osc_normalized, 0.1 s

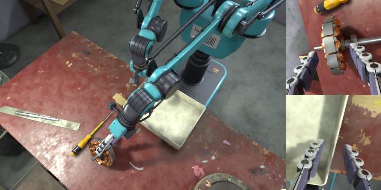R 623 -77 59, 0 0 -100, 0 -100 0, 36. L 935 -5 103, 57 -22 -79, -81 1 -58, 60. Camera 999 206 830, -39 -28 -88, -59 80 0

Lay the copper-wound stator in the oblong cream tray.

[0.000, 0.000, 0.000, 0.000, 0.000, 0.000, 0.37, 0.000, 0.000, 0.000, 0.000, 0.000, 0.000, -0.03]
